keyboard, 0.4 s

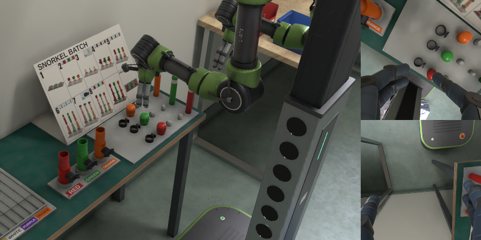R 296 1037 1737, 0 100 0, -60 0 -80, 126, tips 0 -75 146, 12 74 147, -12 74 147. L -13 1052 1440, -2 100 -5, 14 6 99, 35, tips 0 27 145, 12 -26 146, -12 -26 147. Base. Camera 1984, 6 62 79, 99 -10 0

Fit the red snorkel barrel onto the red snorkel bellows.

L> d64 r6 w63 i1 q1
